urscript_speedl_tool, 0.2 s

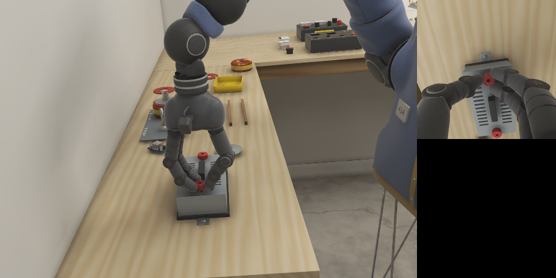R -51 416 765, 0 100 0, -97 0 23, 9, tips 0 -16 176, 15 16 178, -15 15 178. Camera 494, -4 40 92, 100 9 0

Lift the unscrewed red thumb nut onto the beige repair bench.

speedl(in_tool([-0.001, 0.004, -0.032, 0.00, 0.00, -0.65]), a=5)
rq_move(255)
set_thumb([0.000, 0.000, 0.000])
set_index([0.000, 0.000, 0.000])
set_middle([0.000, 0.000, 0.000])
